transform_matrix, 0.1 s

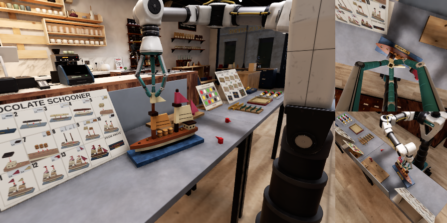R 468 110 258, 0 3 -100, -26 -96 -3, 16, tips 0 -14 198, 13 8 198, -11 8 199. Base. Camera -14 535 386, 66 -69 -30, -73 -68 -3
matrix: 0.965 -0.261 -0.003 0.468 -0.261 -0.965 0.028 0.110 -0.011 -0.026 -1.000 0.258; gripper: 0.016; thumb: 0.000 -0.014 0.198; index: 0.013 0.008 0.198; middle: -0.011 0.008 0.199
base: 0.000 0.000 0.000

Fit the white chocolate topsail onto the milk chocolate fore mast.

matrix: 0.965 -0.261 -0.011 0.470 -0.261 -0.965 0.004 0.115 -0.011 -0.001 -1.000 0.233; gripper: 0.001; thumb: 0.000 -0.010 0.197; index: -0.002 0.002 0.193; middle: 0.003 0.003 0.194
